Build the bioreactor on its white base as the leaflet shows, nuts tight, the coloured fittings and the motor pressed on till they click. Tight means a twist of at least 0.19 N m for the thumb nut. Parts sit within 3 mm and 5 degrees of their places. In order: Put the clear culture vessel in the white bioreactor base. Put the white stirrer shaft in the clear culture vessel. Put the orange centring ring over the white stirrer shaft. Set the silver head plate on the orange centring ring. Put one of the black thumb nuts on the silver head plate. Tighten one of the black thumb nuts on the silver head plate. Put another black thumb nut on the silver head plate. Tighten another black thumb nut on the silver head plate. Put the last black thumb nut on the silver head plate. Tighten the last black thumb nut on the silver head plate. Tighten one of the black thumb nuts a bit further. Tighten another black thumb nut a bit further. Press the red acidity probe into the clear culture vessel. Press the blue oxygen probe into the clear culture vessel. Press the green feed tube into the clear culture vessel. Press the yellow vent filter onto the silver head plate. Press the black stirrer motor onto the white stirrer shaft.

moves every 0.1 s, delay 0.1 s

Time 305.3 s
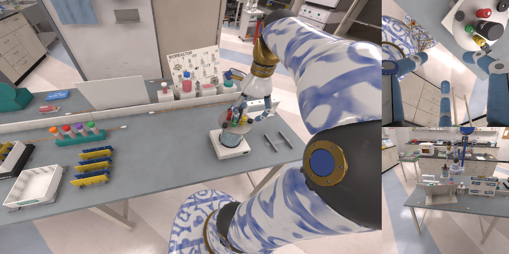C548 R549587348500600500590500544065t500459646i535520647m465520647e541531268 E488548

done
